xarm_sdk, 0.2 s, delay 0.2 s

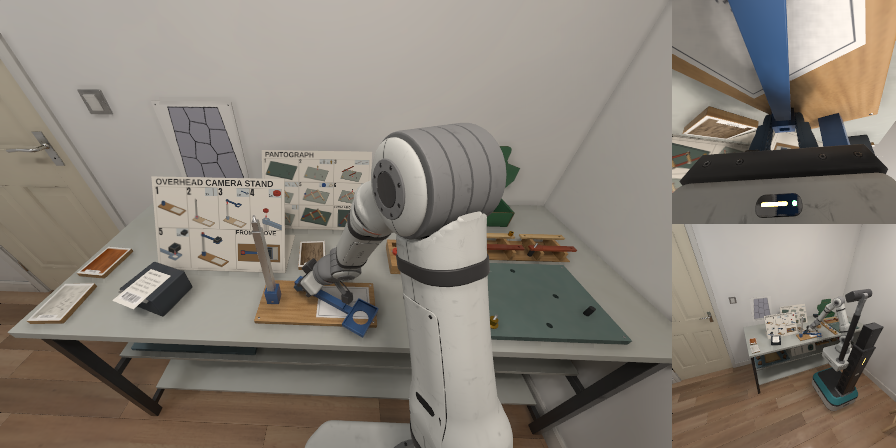R 488 270 32, 33 56 -76, -86 51 0, 30. Base. Head 2 38. Camera 10 153 632, 79 3 -62, 4 -100 0
arm.set_servo_cartesian([487.8, 270.2, 31.8, 179.9, 40.3, -120.4])
arm.set_gripper_position(235)
base.move(0.0, 0.0, 0.0)
head.move(2.0, 38.0)

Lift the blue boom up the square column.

arm.set_servo_cartesian([487.9, 270.3, 37.1, 180.0, 40.3, -120.4])
arm.set_gripper_position(0)
head.move(2.1, 38.0)
